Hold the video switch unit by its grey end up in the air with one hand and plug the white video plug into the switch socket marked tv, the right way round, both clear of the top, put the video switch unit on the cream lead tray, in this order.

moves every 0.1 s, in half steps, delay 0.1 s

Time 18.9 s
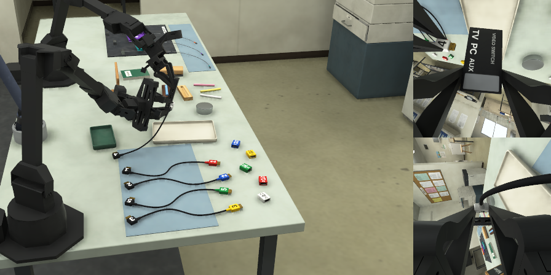C530 R471682603564536568477593472018 L476674622558577475503529596051

R479498525503486508500
R474500527501484508500
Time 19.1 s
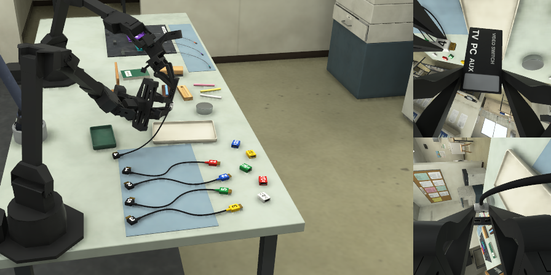C530 R470682603563536568477593472018 L476674622558577475503529596051

R477498524500486506500
R485492518
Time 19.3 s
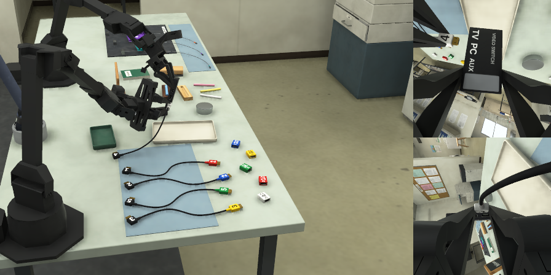C530 R468683605560538570475592471018 L476674622558577475503529596051

R493488515503494501500
hold
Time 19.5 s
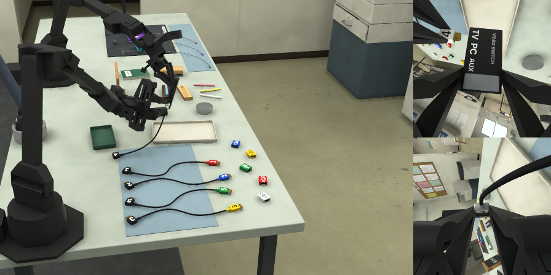C530 R467684605557540572475592469018 L476674622558577475503529596051

hold
hold
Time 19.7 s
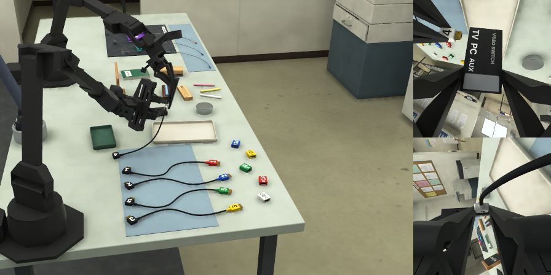C530 R466684606556540572475592469018 L476674622558577474503529596051

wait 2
R505486513
R507488519505502496500
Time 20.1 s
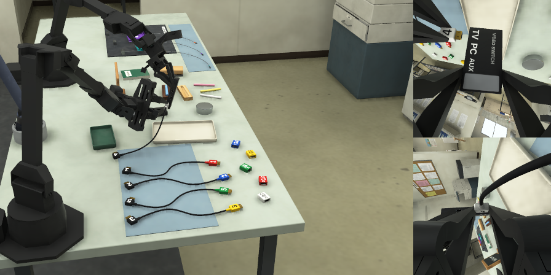C530 R466684606556540572475592469018 L476674622558577474503529596051

R506490523
R505490524
